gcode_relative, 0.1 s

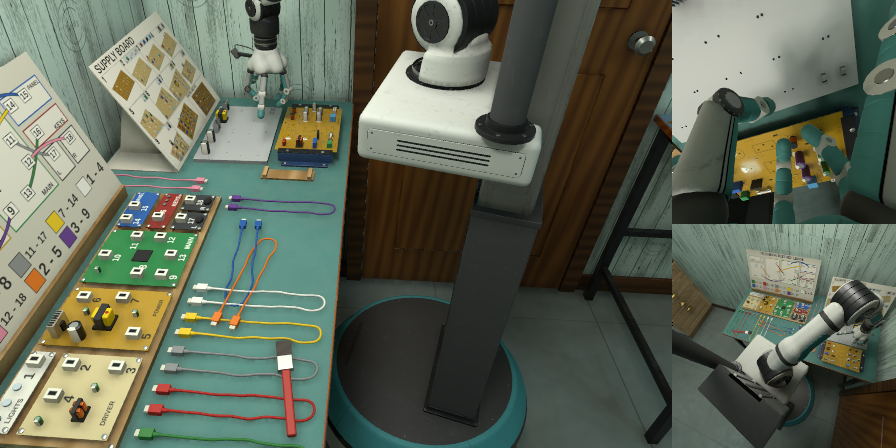R 553 -260 861, 0 0 -100, -86 -52 1, 39, tips 0 -28 146, 113 -37 129, 16 22 147, -16 22 147, -112 -37 129. Base. Camera -31 914 1461, 24 -74 -62, -95 -32 1

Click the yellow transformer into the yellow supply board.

G91 G1 X26.1 Y5.4 Z0.1 A-0.1 B0.3 C-2.6 S39.5
